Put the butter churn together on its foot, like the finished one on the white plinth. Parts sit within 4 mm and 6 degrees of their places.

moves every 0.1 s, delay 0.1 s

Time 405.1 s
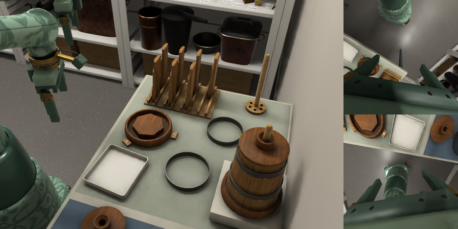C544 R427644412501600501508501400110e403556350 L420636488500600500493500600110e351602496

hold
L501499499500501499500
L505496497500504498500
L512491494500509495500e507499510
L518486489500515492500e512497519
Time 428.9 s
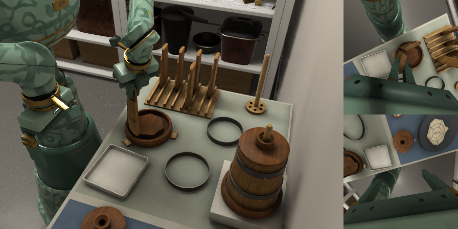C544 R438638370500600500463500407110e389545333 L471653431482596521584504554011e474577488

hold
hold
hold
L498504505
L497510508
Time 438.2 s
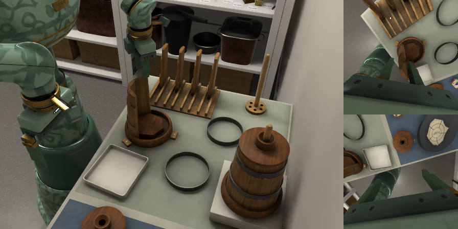C544 R438638370500600500463500407110e389545333 L479649457498600504549504413038e482578526

L532499543500476500500
L533501544500476500500
L533502543500476500500
L532503542500476500500
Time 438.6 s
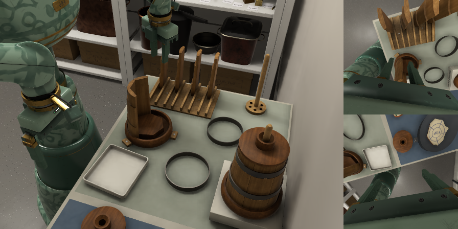C544 R438638370500600500463500407110e389545333 L493649475497600503576504435038e482573542

L531504542500477500500
L530505540500478500500
L525504532500482500500
L517502523500487500500
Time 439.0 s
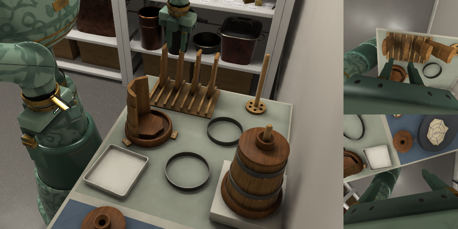C544 R438638370500600500463500407110e389545333 L505651491496600501592505462038e481569552

L508501512
hold
hold
hold
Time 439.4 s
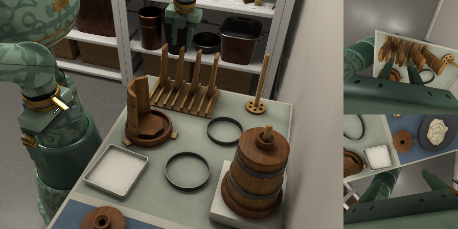C544 R438638370500600500463500407110e389545333 L507651494495600501594505467038e480569554

hold
L500507500
L500515500
L500520500
L500521500
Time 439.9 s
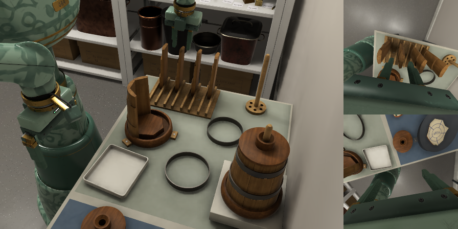C544 R438638370500600500463500407110e389545333 L507656494495600501594505467038e480571552

L499519501
L498515500
L499508500
L500503500
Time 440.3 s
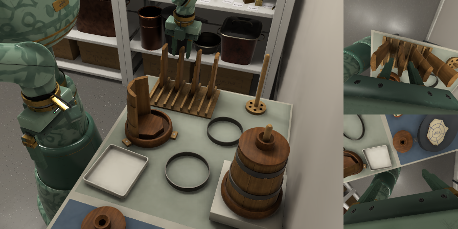C544 R438638370500600500463500407110e389545333 L507663494495600501594505467038e478574550

hold
hold
L499499500500500500462
hold
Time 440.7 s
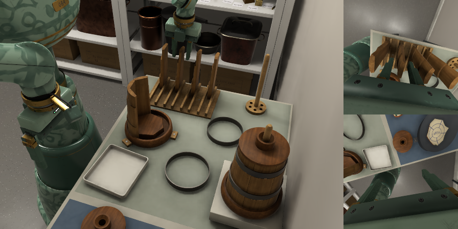C544 R438638370500600500463500407110e389545333 L507663494495600501594505467037e478574550

hold
L500500500
L500499500
L500491500
L500482498500499499500
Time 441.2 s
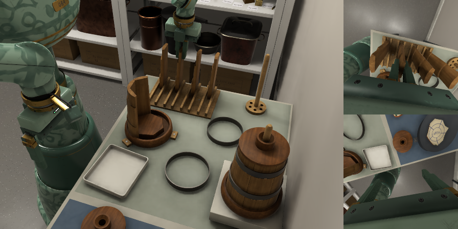C544 R438638370500600500463500407110e389545333 L507663494495600501594505467011e479573550

L497479490500492499500
L493481479500483500500
L489487466500475501500
L487494458500468500500
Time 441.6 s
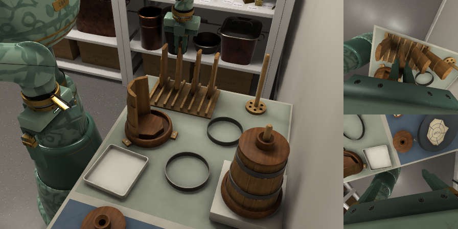C544 R438638370500600500463500407110e389545333 L505655488496600501598504483011e480573548

L486498454500465500500
L486499454500465500500
L485500455500464500500
L484500456499464500500
